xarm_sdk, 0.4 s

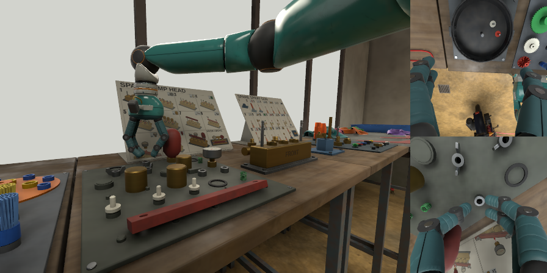R 637 -187 39, 3 2 -100, 57 82 3, 20, tips 0 -20 145, 12 18 146, -12 18 146. L 401 484 192, 0 0 -100, 0 -100 0, 126, tips 0 75 145, 12 -74 147, -12 -74 147. Base. Head -34 6. Camera 162 -52 127, 82 -56 -10, -57 -82 0
right.set_servo_cartesian([636.6, -187.0, 38.6, 178.3, 0.8, 144.9])
right.set_gripper_position(136)
right.move_thumb(0.0, -19.7, 144.6)
right.move_index(11.5, 17.6, 145.8)
right.move_middle(-11.5, 17.6, 145.8)
left.set_servo_cartesian([400.5, 484.2, 191.9, -179.9, 0.1, 0.0])
left.set_gripper_position(850)
left.move_thumb(0.0, 75.1, 145.5)
left.move_index(11.5, -74.1, 146.5)
left.move_middle(-11.5, -74.1, 146.5)
base.move(0.0, 0.0, 0.0)
head.move(-34.5, 5.8)

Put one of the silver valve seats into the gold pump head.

right.set_servo_cartesian([636.4, -187.0, 17.9, 178.3, 0.4, 144.9])
right.set_gripper_position(155)
right.move_thumb(0.0, -20.8, 145.2)
right.move_index(11.5, 19.6, 146.8)
right.move_middle(-11.5, 19.6, 146.8)
left.set_servo_cartesian([400.8, 483.9, 192.0, -179.9, 0.1, 0.0])
base.move(0.0, -0.1, 0.0)
